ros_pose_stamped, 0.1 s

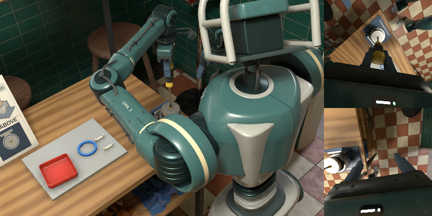R 447 -298 194, 28 3 -96, 8 -100 0, 90. L 436 -91 308, -2 -1 -100, -65 76 0, 29. Base. Camera -403 612 1172, 57 -45 -69, -66 -75 -5
right_pose: {position: {x: 0.4467, y: -0.2984, z: 0.1937}, orientation: {x: -0.989, y: -0.040, z: -0.141, w: 0.007}}
right_gripper: {position: 0.0900}
left_pose: {position: {x: 0.4361, y: -0.0911, z: 0.3085}, orientation: {x: 0.345, y: -0.939, z: 0.002, w: 0.011}}
left_gripper: {position: 0.0290}
base: {forward: 0.0000, left: 0.0000, turn_left: 0.000}

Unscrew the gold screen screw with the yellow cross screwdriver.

right_pose: {position: {x: 0.4471, y: -0.2985, z: 0.1940}, orientation: {x: -0.989, y: -0.040, z: -0.141, w: 0.007}}
left_pose: {position: {x: 0.4365, y: -0.0910, z: 0.3090}, orientation: {x: 0.478, y: -0.878, z: 0.004, w: 0.010}}
left_gripper: {position: 0.0000}
base: {forward: -0.0001, left: 0.0001, turn_left: 0.000}
